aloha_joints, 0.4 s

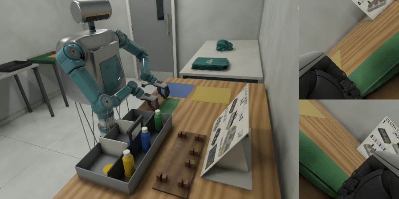R joints 36 8 -87 98 -22 -89 88, 395 35 28, 30 0 -96, 96 -1 30, 0, tips 16 31 124, 21 45 124, 5 43 124. L joints 23 57 -70 121 -21 -60 89, 397 231 28, 29 -1 -96, -96 1 -29, 0, tips 16 -32 123, 21 -43 123, 5 -42 123. Torso joints 377. Base. Camera 843 -1010 678, -38 81 -45, 92 38 -9
[0.404, 0.994, -1.226, 2.118, -0.362, -1.054, 1.554, 0.00, 0.016, -0.032, 0.123, 0.021, -0.043, 0.123, 0.005, -0.042, 0.123, 0.630, 0.147, -1.513, 1.711, -0.385, -1.551, 1.530, 0.00, 0.016, 0.031, 0.124, 0.021, 0.045, 0.124, 0.005, 0.043, 0.124, 0.377, 0.000, 0.000, 0.000]

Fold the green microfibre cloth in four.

[0.360, 0.992, -1.235, 2.112, -0.431, -1.057, 1.586, 0.00, 0.018, -0.059, 0.112, 0.018, -0.028, 0.115, 0.005, -0.036, 0.119, 0.601, 0.146, -1.532, 1.706, -0.414, -1.554, 1.549, 0.00, 0.019, 0.059, 0.112, 0.019, 0.027, 0.114, 0.005, 0.036, 0.120, 0.377, 0.000, 0.000, 0.000]
